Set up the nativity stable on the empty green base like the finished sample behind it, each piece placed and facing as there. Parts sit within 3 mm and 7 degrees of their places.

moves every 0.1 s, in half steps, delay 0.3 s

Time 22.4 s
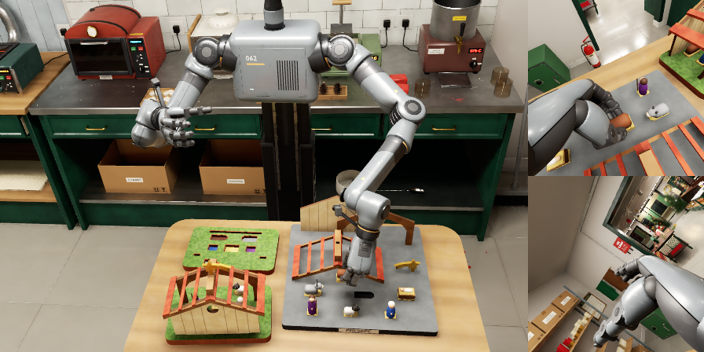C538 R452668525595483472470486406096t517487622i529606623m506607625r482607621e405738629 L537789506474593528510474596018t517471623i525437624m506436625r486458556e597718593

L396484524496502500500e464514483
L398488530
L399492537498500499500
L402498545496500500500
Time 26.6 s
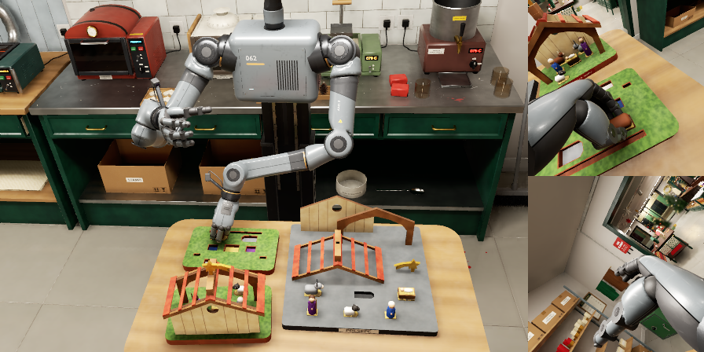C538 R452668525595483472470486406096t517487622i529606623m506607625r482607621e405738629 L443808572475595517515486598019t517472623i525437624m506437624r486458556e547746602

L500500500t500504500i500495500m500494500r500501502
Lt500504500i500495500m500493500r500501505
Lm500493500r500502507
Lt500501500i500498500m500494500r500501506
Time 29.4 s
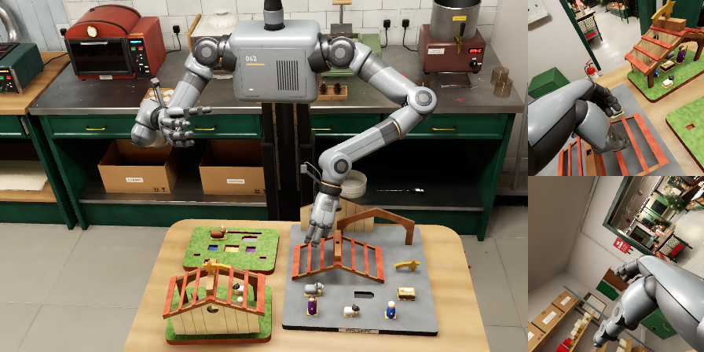C538 R452668525595483472470486406096t517487622i529606623m506607625r482607621e405738629 L522778532473596510513493599044t517483624i526423624m506423625r487460567e610715606

L597518453
L596522454497498501500e506474496
L594524455496498500500
L591526456
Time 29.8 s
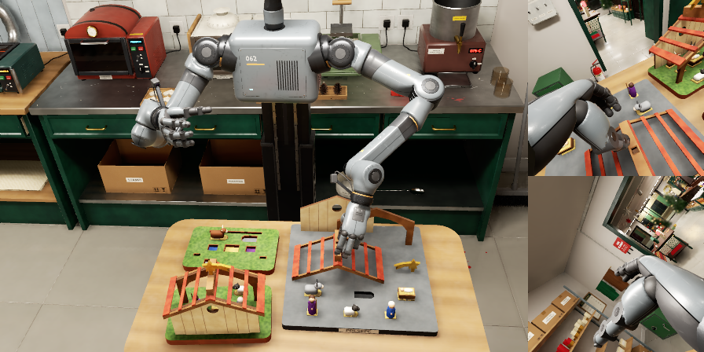C538 R452668525595483472470487406096t517487622i529606623m506607625r482607621e405738629 L546781520472596508512496599044t517483624i526423624m506423625r487460567e616706609

L586526456497500501500
L583530459497500501500
L580534460
L574540464498498499500
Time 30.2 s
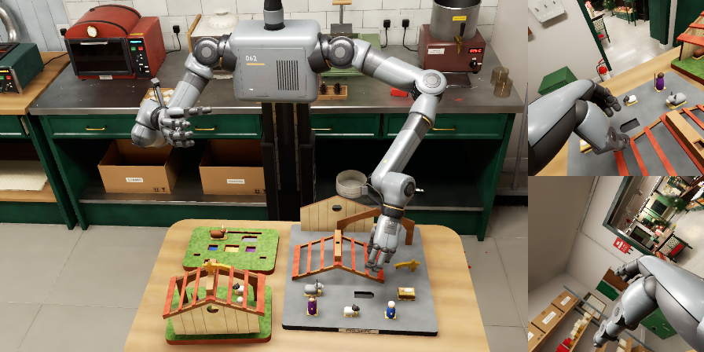C538 R452668525595483472470487406096t517487622i529606623m506607625r482607621e405738629 L564785511472596506512497599044t517483624i526423624m506423625r487460567e616703608

L564544468
L542544480498500499500
L520538490
L507524499
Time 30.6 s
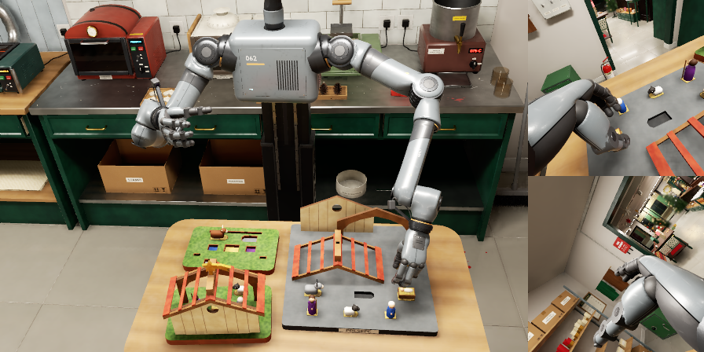C538 R452668525595483472470487406096t517487622i529606623m506607625r482607621e405738629 L581793503471596504511499599044t517483624i526423624m506423625r487460567e612705603

hold
hold
hold
L502516501
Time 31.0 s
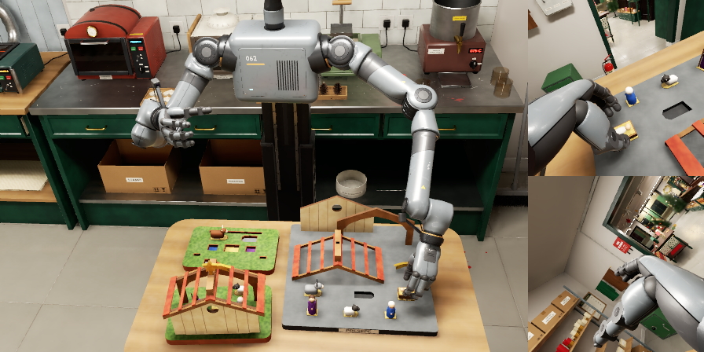C538 R452668525595483472470487406096t517487622i529606623m506607625r482607621e405738629 L587801500471596504511500599044t517483624i526423624m506423625r487460567e607711600

L502534501498500499500
L499542502
L500536500
L500522500
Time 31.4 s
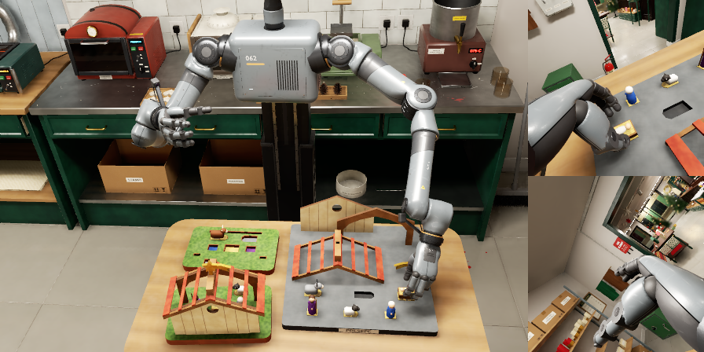C538 R452668525595483472470486406096t517487622i529606623m506607625r482607621e405738629 L587803500471596503511500599044t517483624i526423624m506423625r487460567e606714600

hold
hold
Lt500496500i500502500m500503500
L502500501t500494500i500504500m500505500
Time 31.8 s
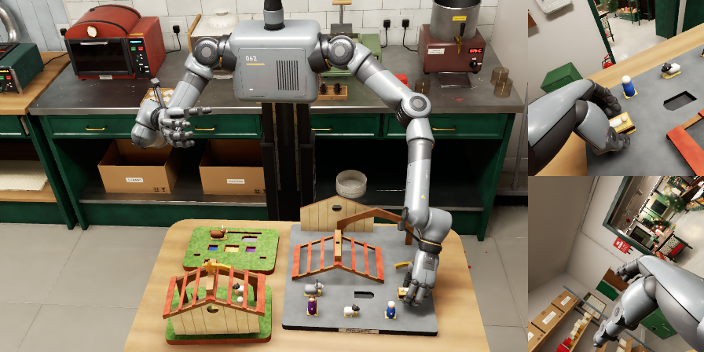C538 R452668525595483472470487406096t517487622i529606623m506607625r482607621e405738629 L587809500471596503511500599044t517483624i526423624m506423625r487460567e603717599

Lm500505500
Lt500496500i500504500m500505500
Lt500496500i500504500m500505500
Lt500501500i500504500m500505500
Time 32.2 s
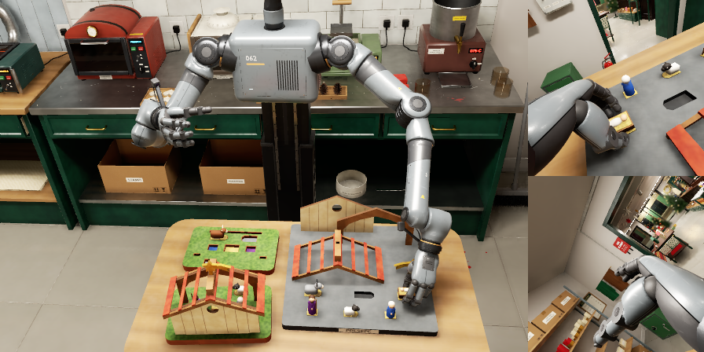C538 R452668525595483472470486406096t517487622i529606623m506607625r482607621e405738629 L587809500471596503511500599037t517479624i526426624m506426625r487460567e603717599

Li500504500m500505500
Li500504500m500505500
Li500504500m500505500
Li500504500m500501500
